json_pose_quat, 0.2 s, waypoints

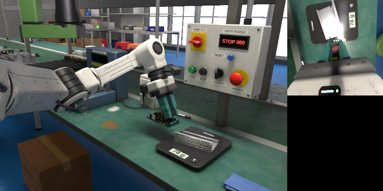R 665 518 98, 32 -28 -90, -65 -76 0, 26. Camera 575 -238 415, 0 95 -32, 100 1 1
{"arm": {"position": [0.665, 0.518, 0.098], "rotation": [0.078, 0.915, -0.339, 0.204], "gripper": 0.026}}

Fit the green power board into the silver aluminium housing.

{"arm": {"position": [0.675, 0.509, 0.075], "rotation": [0.081, 0.910, -0.352, 0.202], "gripper": 0.001}}
